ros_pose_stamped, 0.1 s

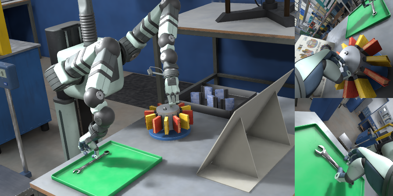R 355 -365 30, 1 1 -100, -100 4 -1, 15, tips 14 20 91, 14 59 91, 6 37 62, -8 34 55. L 458 7 101, 0 1 -100, -64 77 1, 1, tips 15 -30 89, 15 -52 91, 6 -36 60, -9 -34 53. Base. Camera 1416 -1276 784, -60 71 -37, 79 61 -9
right_pose: {position: {x: 0.3551, y: -0.3653, z: 0.0299}, orientation: {x: -0.693, y: 0.721, z: -0.002, w: 0.007}}
right_gripper: {position: 0.0152}
right_thumb: {thumb_x: 0.0135, thumb_y: 0.0200, thumb_z: 0.0909}
right_index: {index_x: 0.0140, index_y: 0.0589, index_z: 0.0912}
right_middle: {middle_x: 0.0056, middle_y: 0.0368, middle_z: 0.0620}
right_ring: {ring_x: -0.0082, ring_y: 0.0340, ring_z: 0.0555}
left_pose: {position: {x: 0.4577, y: 0.0066, z: 0.1014}, orientation: {x: -0.338, y: 0.941, z: 0.004, w: 0.003}}
left_gripper: {position: 0.0010}
left_thumb: {thumb_x: 0.0150, thumb_y: -0.0303, thumb_z: 0.0894}
left_index: {index_x: 0.0150, index_y: -0.0515, index_z: 0.0911}
left_middle: {middle_x: 0.0055, middle_y: -0.0364, middle_z: 0.0599}
left_ring: {ring_x: -0.0087, ring_y: -0.0339, ring_z: 0.0531}
base: {forward: 0.0000, left: 0.0000, turn_left: 0.000}

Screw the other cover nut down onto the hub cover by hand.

right_pose: {position: {x: 0.3548, y: -0.3657, z: 0.0299}, orientation: {x: -0.693, y: 0.721, z: -0.002, w: 0.007}}
right_gripper: {position: 0.0147}
right_thumb: {thumb_x: 0.0136, thumb_y: 0.0201, thumb_z: 0.0909}
right_index: {index_x: 0.0140, index_y: 0.0591, index_z: 0.0910}
right_middle: {middle_x: 0.0056, middle_y: 0.0369, middle_z: 0.0621}
right_ring: {ring_x: -0.0082, ring_y: 0.0341, ring_z: 0.0547}
left_pose: {position: {x: 0.4586, y: 0.0069, z: 0.1012}, orientation: {x: -0.094, y: 0.996, z: 0.003, w: -0.002}}
left_gripper: {position: 0.0000}
left_thumb: {thumb_x: 0.0150, thumb_y: -0.0341, thumb_z: 0.0877}
left_index: {index_x: 0.0158, index_y: -0.0461, index_z: 0.0889}
left_middle: {middle_x: 0.0055, middle_y: -0.0363, middle_z: 0.0583}
left_ring: {ring_x: -0.0087, ring_y: -0.0339, ring_z: 0.0511}
base: {forward: 0.0000, left: 0.0001, turn_left: 0.000}
